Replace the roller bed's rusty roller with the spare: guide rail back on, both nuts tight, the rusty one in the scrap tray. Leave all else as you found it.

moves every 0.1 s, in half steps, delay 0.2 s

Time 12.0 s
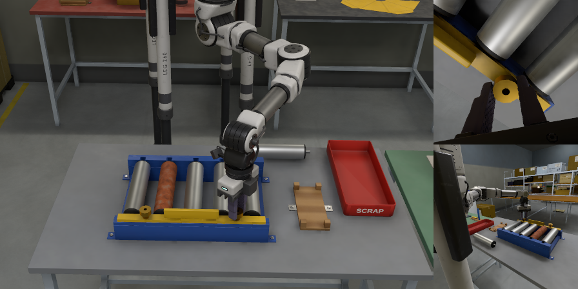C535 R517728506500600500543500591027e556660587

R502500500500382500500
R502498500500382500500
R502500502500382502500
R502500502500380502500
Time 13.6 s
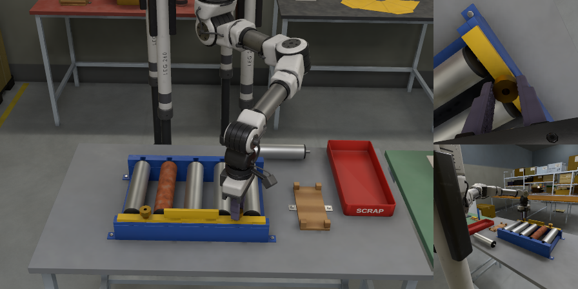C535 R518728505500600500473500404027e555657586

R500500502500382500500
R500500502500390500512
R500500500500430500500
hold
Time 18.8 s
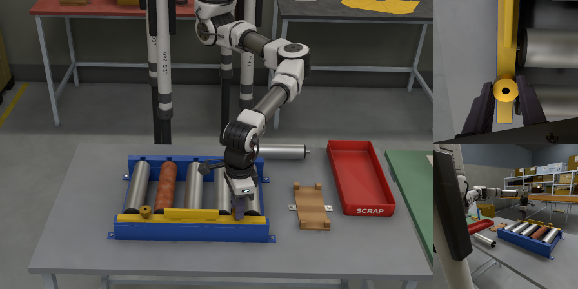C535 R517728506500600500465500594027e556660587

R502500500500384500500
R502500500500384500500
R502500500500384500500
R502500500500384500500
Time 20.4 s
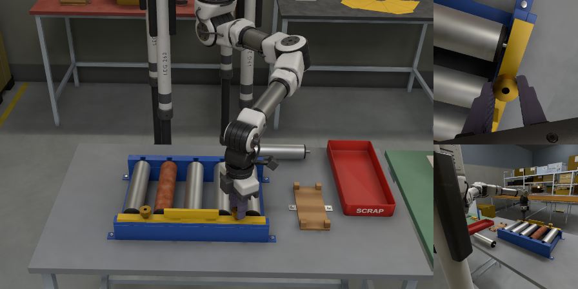C535 R517728506500600500556501417027e555655586

hold
hold
hold
hold
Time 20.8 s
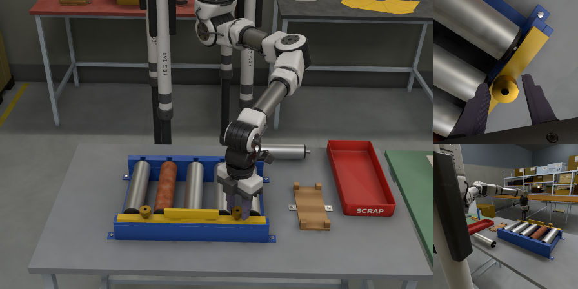C535 R518728506500600500572501431039e555654586

hold
R498500502498546500500
R498500502498594500500
R500502500500614500500
R500502498500614500500
R498500500500616500500
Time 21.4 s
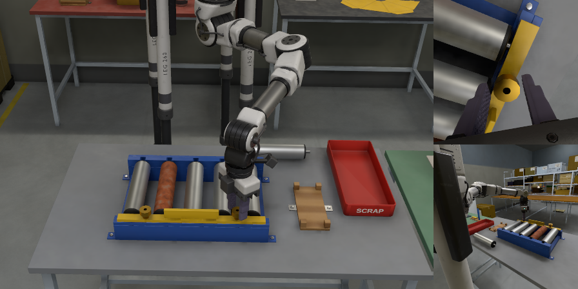C535 R517728506500600500546500411039e555654587

R498500502500616500500
R500500502500616500500
R500500500498616500500
R500500498498616500500
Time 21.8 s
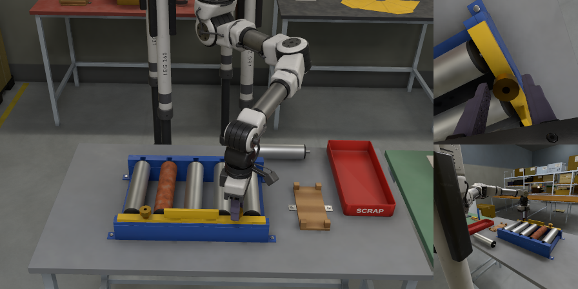C535 R517728506500600500464500407039e555656587

R500500500500616500500
R500500500500616500500
R500500500500616500500
R500500500500616498500
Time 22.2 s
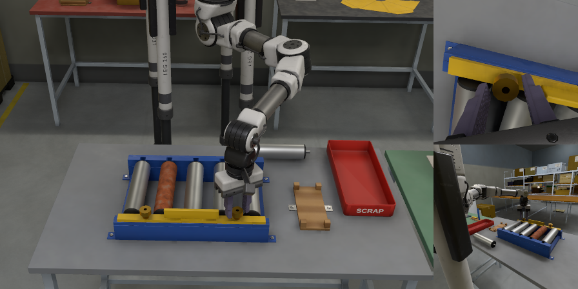C535 R517728506500600500403500475039e556658587

R500500500500616500500
R500500500500616500500
R500500500500614500500
R500500500500614500500
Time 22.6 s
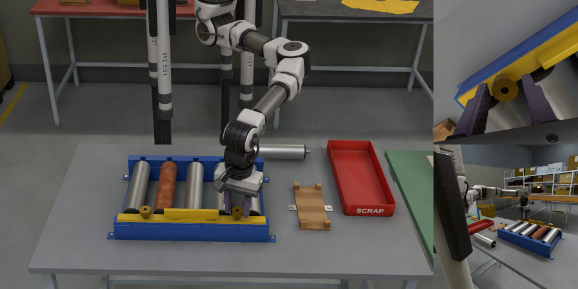C535 R517728506500600500412500547039e556659587

R500500500500616500500
R500500500500616500500
R500500500500616500500
R500500500500616500500
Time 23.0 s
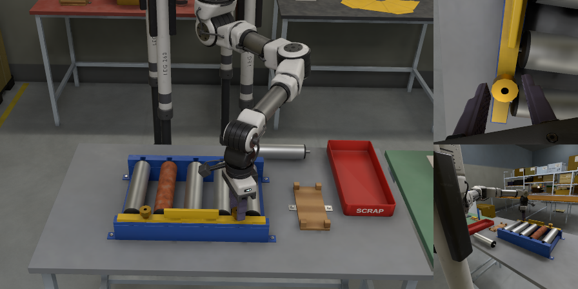C535 R517728506500600500487500599039e556660587

R500500500500616500500
R500500500500616500500
R500500500500616500500
R500500500500616500500
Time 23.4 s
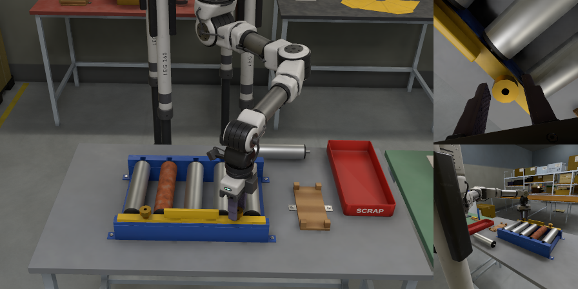C535 R517728506500600500565500576039e556661587

R500500500500608500461
R500500500500568500500
R500500500498526500500
hold
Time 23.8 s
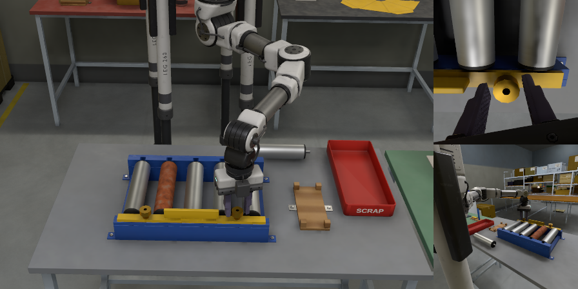C535 R517728506500600500599500514039e556662587

hold
hold
R500500500500492500500
R500500500500452500500
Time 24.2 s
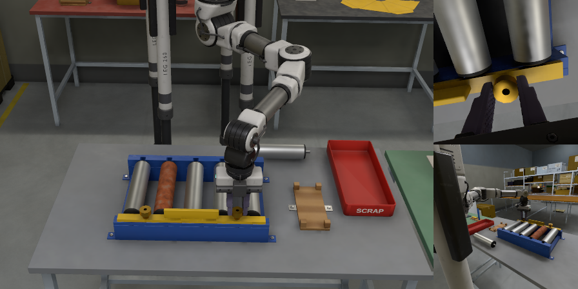C535 R517728506500600500600500502027e557662587

R500500500500410500500
R500500500500388500500
R500500500502384500500
R500500500502384500500
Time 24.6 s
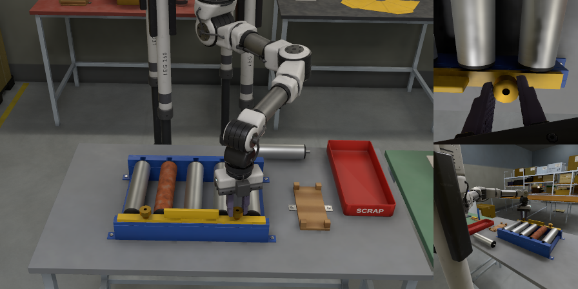C535 R517728506500600499594500535027e556661587

R500500500500384500500
R500500500500384500500
R502500500500384502500e502504500
R502500502500384502500
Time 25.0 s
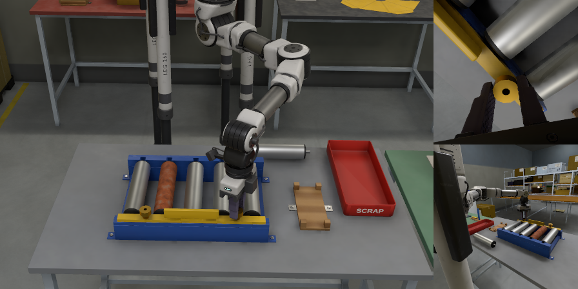C535 R517728506500600500536500593027e556660587

R502500502500384500500
R502500502500384500500
R502500502500384500500
R502500502500384500500
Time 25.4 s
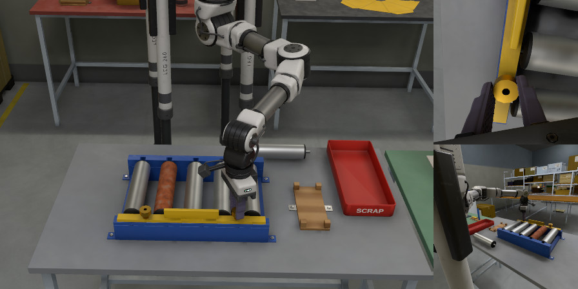C535 R517728505500600500445500584027e556660587

R501500504500384502500
R499500504500384502500
R499500504500384500500
R499500504502384500500
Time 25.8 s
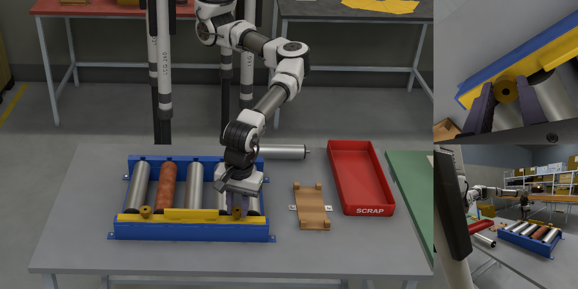C535 R517728505500600500403500525027e556659587

R499500504502384502500
R499500504500384502500
R499500504500384502500
R497500504500384502500
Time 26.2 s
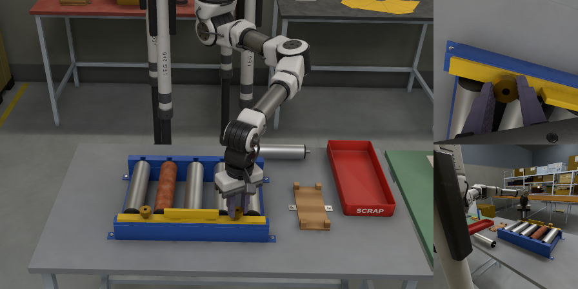C535 R518728505500600500424500435027e555657587

R497500504500384502500
R497500504500384502500
R498500502500384502500e500496500
R498500502500384502500
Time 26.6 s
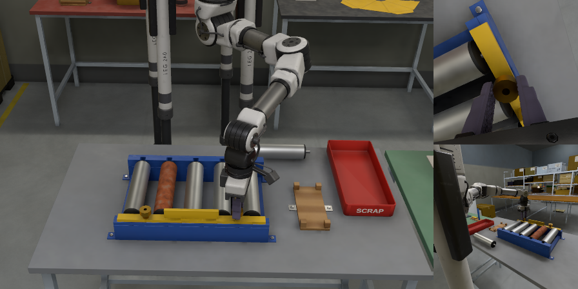C535 R518727506500600500488500401027e555655587

R498500502500392502512
R498500502500430500500
hold
R498500500500496502500
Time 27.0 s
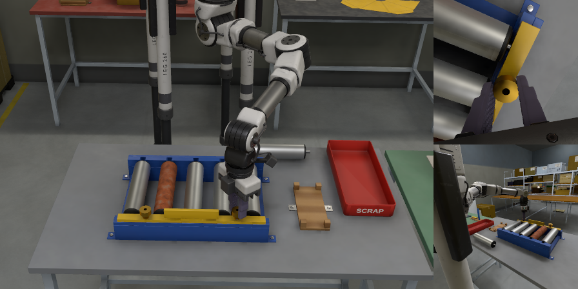C535 R518727506500600500565500424027e555654587

hold
hold
hold
hold
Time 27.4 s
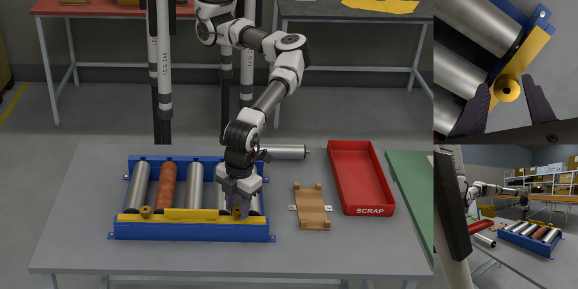C535 R517727506500600500573500432039e555654586

R500500500498548498500
R502500500498594498500
R502500500500614500500
R502500500500614500500
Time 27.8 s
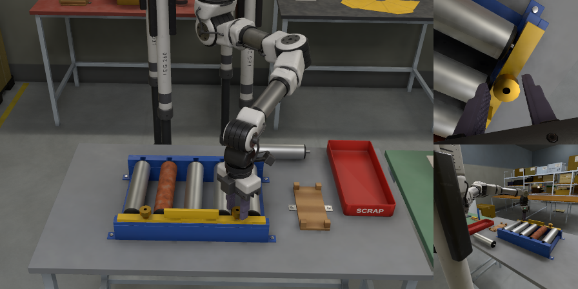C535 R517727506500600499556499417039e555654587

R500502500500616500500
R500502500500616500500
R500500498500616500500
R500498498500616500500
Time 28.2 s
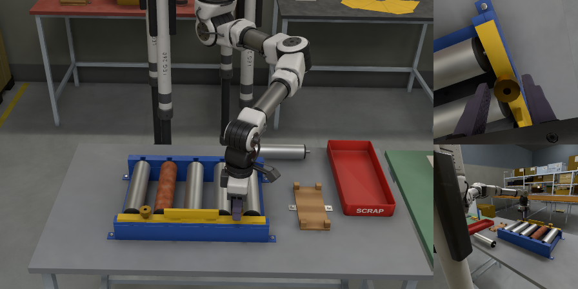C535 R518728506500600500466500406039e556656587

R500500500500616500500
R500500502500616500500
R500500502500616500500
R500500500498616500500
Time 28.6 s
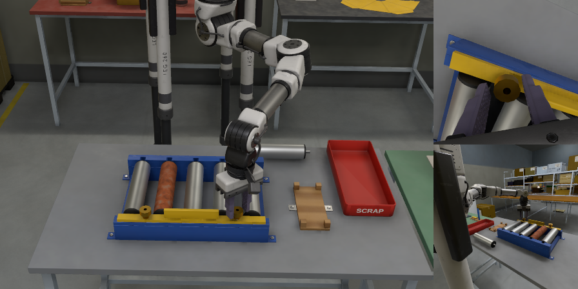C535 R518728506499600500411500454039e556657587

R500500500498616500500
R500500500500616500500
R500500500500614500500
R500500498500614500500
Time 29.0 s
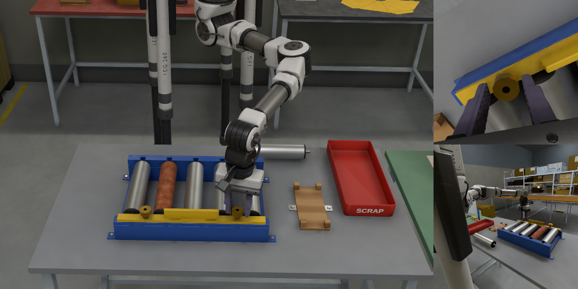C535 R518727506500600500407500536039e556659587

R500500500500616500500
R500500500500616498500
R500502500500616498500
R500500500500616500500
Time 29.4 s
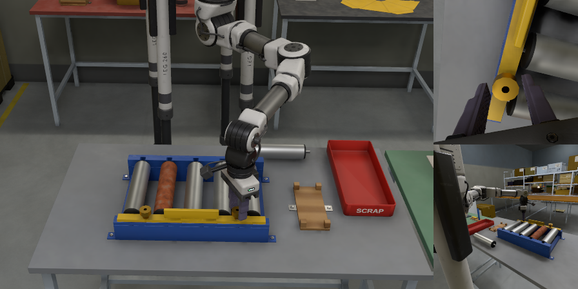C535 R518727506500600500465500594039e556660587

R500500500500616500500
R500500500500616500500
R500500500500616500500
R500500500500616500500
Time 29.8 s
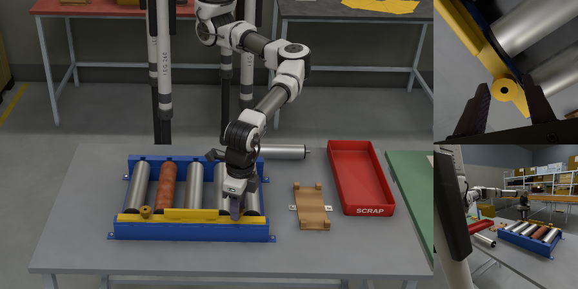C535 R518728506500600500547500588039e556661587

R500500500500616498500
R500500500500608498461
R500500500500568500500
R500500500500526500500
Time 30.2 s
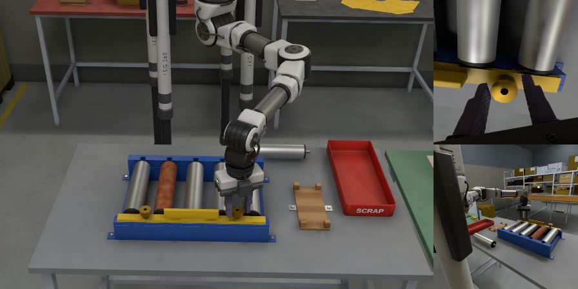C535 R518728506501600500597499524039e556661587

hold
hold
hold
R502500500500492500500
R502500500500452500500
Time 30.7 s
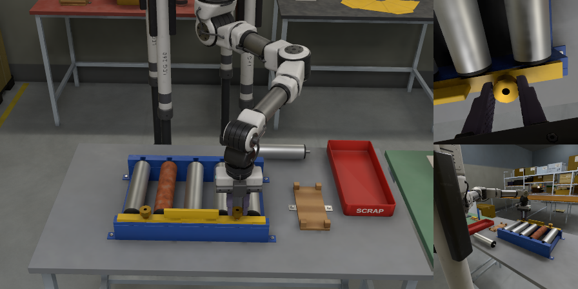C535 R517728506500600500600500503027e556662587

R502500500500410500500
R502500500500388500500
R502500500500384500500
R502500500500382500500
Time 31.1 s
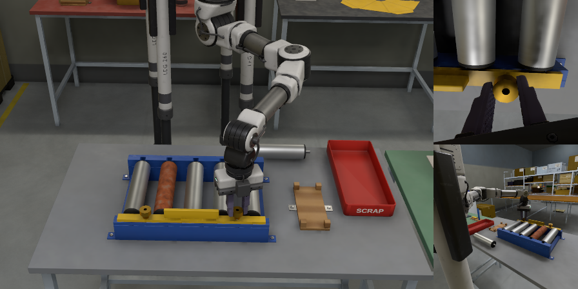C535 R517728506500600500594500535027e556661587

R502500500500382500500e500502500
R502500500500382500500
R504500501500384500500
R504500501500384500500
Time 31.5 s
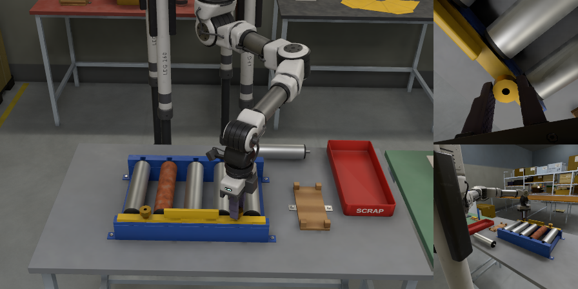C535 R517728506500600500536500593027e556661587

R504500501500382500500
R502500502500382500500
R502500502500382500500
R504500503500382502500
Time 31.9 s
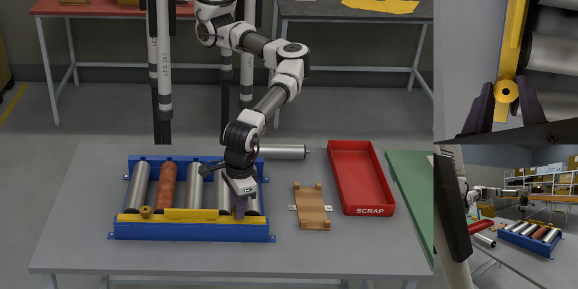C535 R517727505500600500454500589027e556660587

R504500503500384500500
R502500502500384500500
R502500502500382500500e504502503
R502500502500382500500
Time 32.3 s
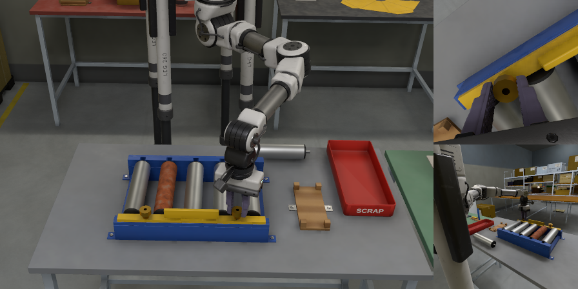C535 R517727505500600500403500525027e556659587

R502500502500384500500
R502500502500384500500
R502500502500382500500
R502500502500382500500
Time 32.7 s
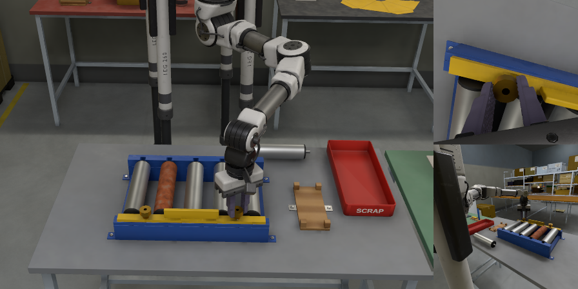C535 R517727505500600500417500444027e556658587

R502500502500384500500
R502500502500384500500
R502500502500382500500
R502500502500382500500
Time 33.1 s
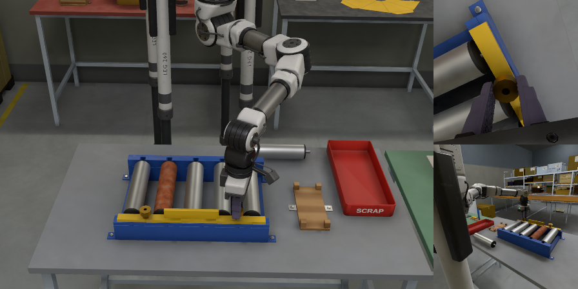C535 R518727506500600500487500401027e555656587

R502500500500392500512
R502500500500430500500
hold
hold
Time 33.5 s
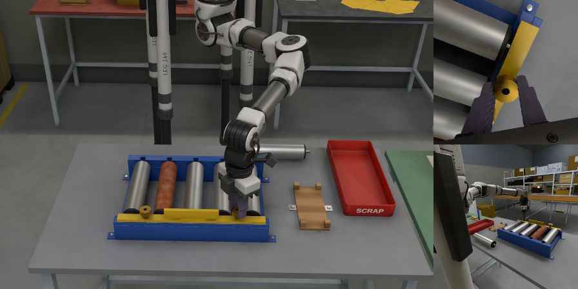C535 R517727506500600500564500423027e555654587

hold
hold
hold
hold
R498500500500548500500
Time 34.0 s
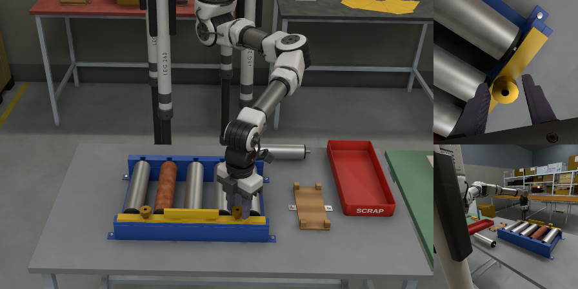C535 R518727506500600500572500431039e555654587

R498500500500596502500
R498500500500618502500
R500500500500618500500
R498500502500620500500
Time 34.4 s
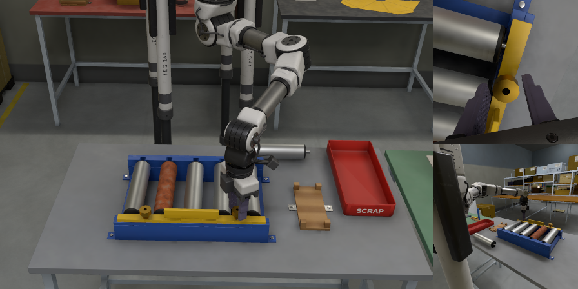C535 R518727506500600500536500407039e555655587

R498500502500620500500
R500500500500620500500
R500500500498618500500
R500500500500618500500
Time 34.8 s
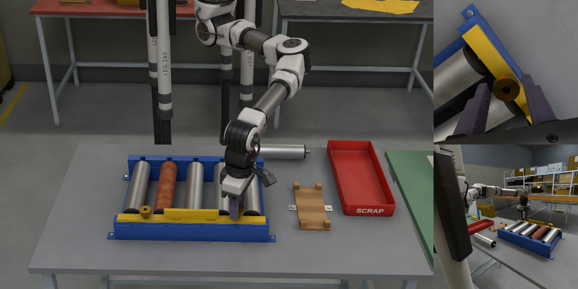C535 R517727506500600500451500413039e555657587

R500500500500620500500
R500500500500620500500
R500500500500620500500
R500500500500620500500
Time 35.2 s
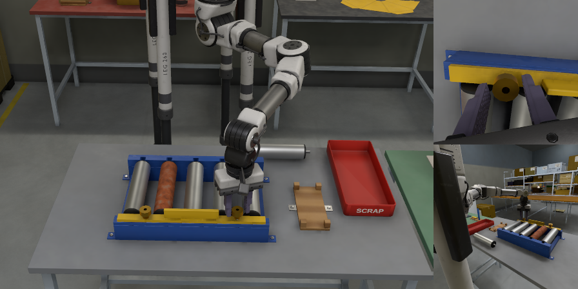C535 R517727506500600500402500481039e556658587

R500500500500620500500
R500500500500620500500
R500500500500618500500
R500500500500618500500
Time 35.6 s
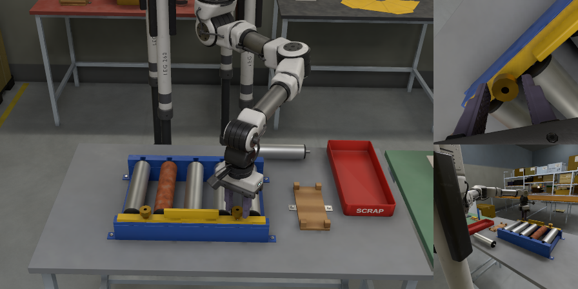C535 R517727506500600501422500563039e556659587

R500500500500612500461
R500500500500572500500
hold
R500500500500504500500
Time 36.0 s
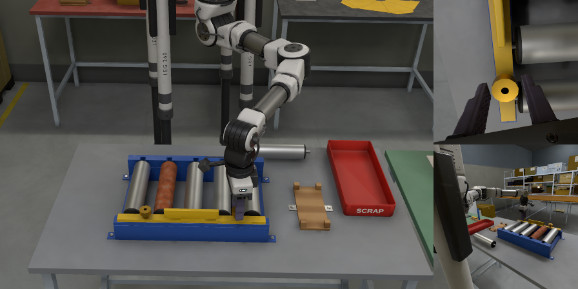C535 R517727506500600500495500600039e556660587

hold
hold
R500500502500492500500
R500500502500452500500
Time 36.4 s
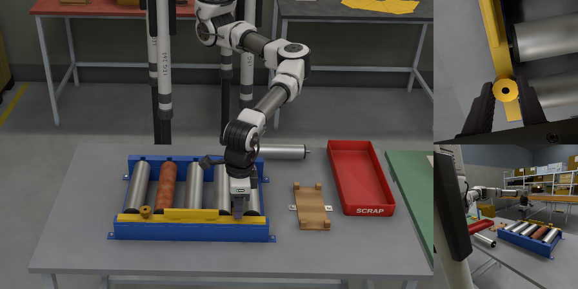C535 R517727506500600500497500600027e556660587

R500500502500406500500
R500500502500384500500
R500500502500380500500
R500500502500380500500
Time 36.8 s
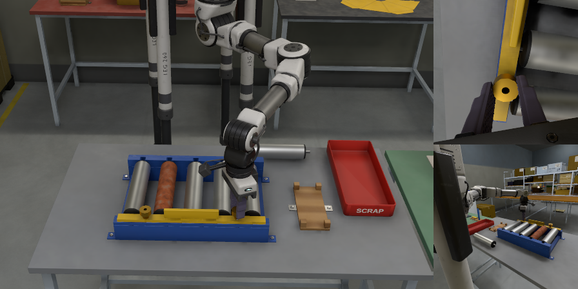C535 R517727506500600500455500589027e556660587

R500500500500378500500
R500500500500378500500
R500500500500378500500e500500500
R500500500500380500500
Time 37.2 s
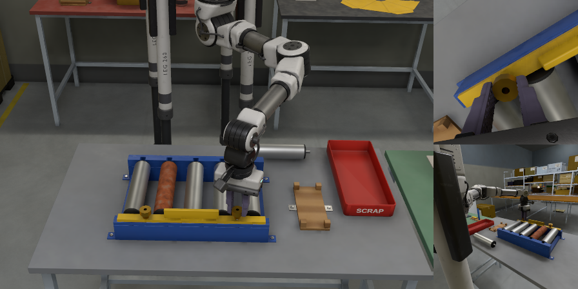C535 R517727506500600500403500522027e556659587

R500500500500380500500
R500500500500380500500
R500498500500380500500
R500498500500380500500
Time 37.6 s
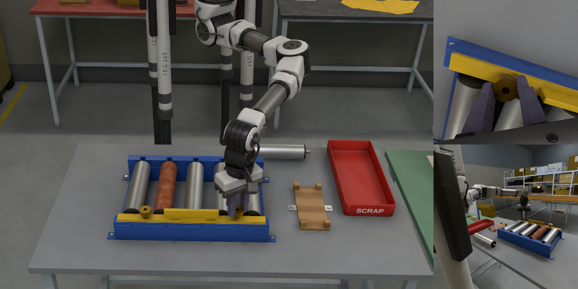C535 R517727506500600501420500439027e555658586

R500496500500382500500
R500496500500382500500
R500494500498380500500
R500494502498380500500
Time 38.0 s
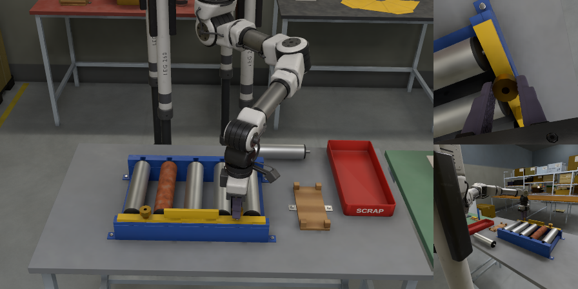C535 R517727506500600500495500400027e555656587

R500492502500388500500
R502494500500428500500
R500498500500472500500
R500502500
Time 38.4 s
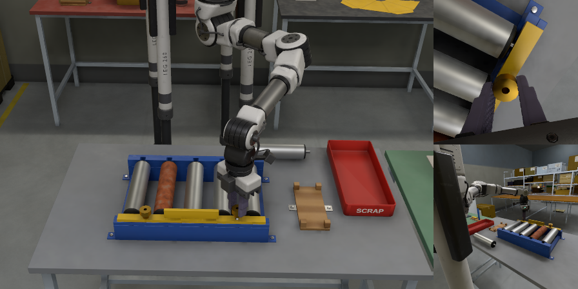C535 R517726506500600500569500428027e555653587

hold
hold
hold
R500492500
R500484500
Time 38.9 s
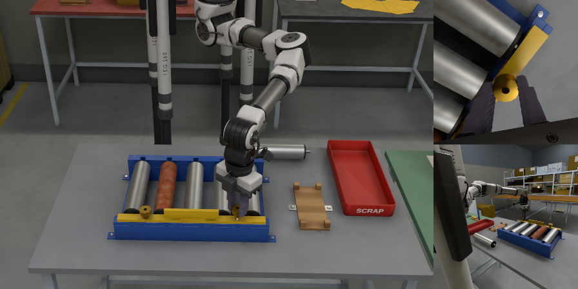C535 R517726506500600499573500432027e555653587

R503474507500504500500
R507468516500508500500
R516472533500518500500
R523482553500530500500e547492541
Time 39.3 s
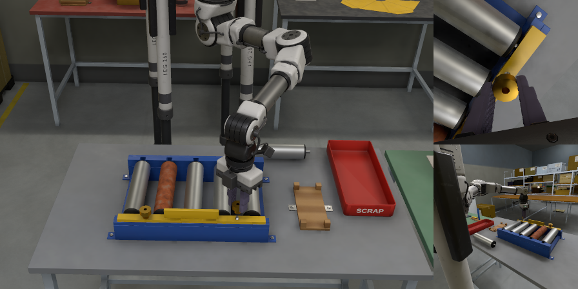C535 R518721507500600499571500429027e556650588

R533494575502542500500e561494558
R541500591502550500500
R544500597502554500500
R545498600502556500500
